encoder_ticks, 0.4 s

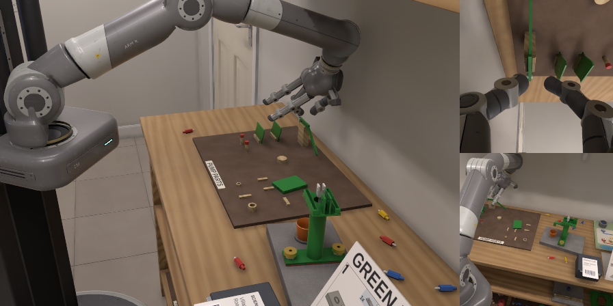R joints -38 58 -6 52 8 92 141, 567 525 139, -33 36 -87, -80 -59 6, 19, tips 0 -22 176, 30 124 158, 0 20 178, -30 123 159. Torso joints 740. Camera 818 -793 675, -31 83 -46, 94 35 0
1614,2711,1975,2636,2139,3099,3657,19,0,-22,176,30,124,158,0,20,178,-30,123,159,740

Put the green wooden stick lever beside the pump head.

1604,2750,1969,2576,2125,3120,3673,19,0,-22,176,30,125,157,0,21,178,-30,125,157,740
